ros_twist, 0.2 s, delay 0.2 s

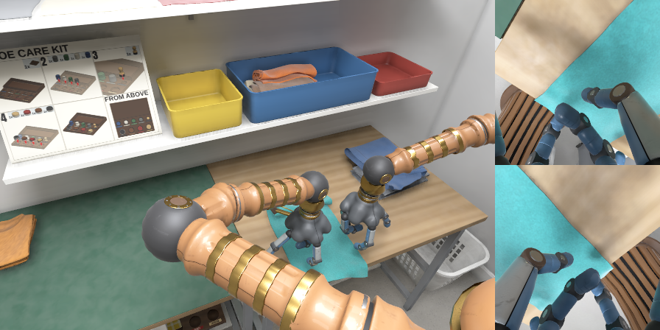R 590 -46 71, 1 6 -100, -100 2 -1, 39, tips 0 -22 179, 139 0 161, 0 37 179, 22 0 137. L 593 126 71, 1 -6 -100, 100 -2 1, 39, tips 0 22 179, 140 0 161, 0 -37 179, 23 0 138. Base. Camera 85 512 920, 72 -27 -64, -35 -94 1

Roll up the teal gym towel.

right_twist: {linear: {x: -0.016, y: 0.001, z: -0.002}, angular: {x: 0.00, y: 0.00, z: 0.00}}
right_gripper: {position: 0.039}
right_thumb: {thumb_x: 0.000, thumb_y: 0.000, thumb_z: 0.000}
right_index: {index_x: 0.000, index_y: 0.000, index_z: 0.000}
right_middle: {middle_x: 0.000, middle_y: 0.000, middle_z: 0.000}
right_ring: {ring_x: 0.000, ring_y: 0.000, ring_z: 0.000}
left_twist: {linear: {x: -0.018, y: 0.003, z: -0.004}, angular: {x: 0.00, y: 0.00, z: 0.00}}
left_gripper: {position: 0.039}
left_thumb: {thumb_x: 0.000, thumb_y: 0.000, thumb_z: 0.000}
left_index: {index_x: 0.000, index_y: 0.000, index_z: 0.000}
left_middle: {middle_x: 0.000, middle_y: 0.000, middle_z: 0.000}
left_ring: {ring_x: 0.000, ring_y: 0.000, ring_z: 0.000}
cmd_vel: {linear: {x: 0.000, y: 0.000}, angular: {z: 0.00}}
